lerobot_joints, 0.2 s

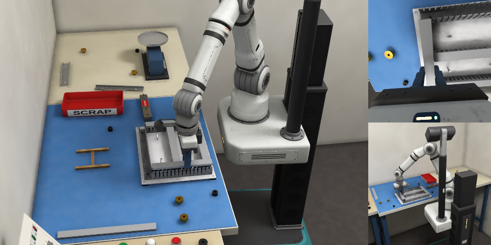R joints -55 19 115 0 46 50, 327 375 913, 0 0 -100, 8 -100 0, 24. Torso joints 431. Base. Camera 422 1657 1959, -5 -82 -57, -100 6 0
{"j1.pos": -54.6, "j2.pos": 19.3, "j3.pos": 114.7, "j4.pos": -0.1, "j5.pos": 45.9, "j6.pos": 50.2, "grip.pos": 22, "t1.pos": 430.8, "forward.pos": 0.0, "left.pos": 0.0, "turn_left.pos": 0.0}

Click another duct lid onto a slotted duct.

{"j1.pos": -54.7, "j2.pos": 19.4, "j3.pos": 114.8, "j4.pos": -0.1, "j5.pos": 45.8, "j6.pos": 50.2, "grip.pos": 0, "t1.pos": 430.8, "forward.pos": -0.1, "left.pos": 0.0, "turn_left.pos": 0.0}
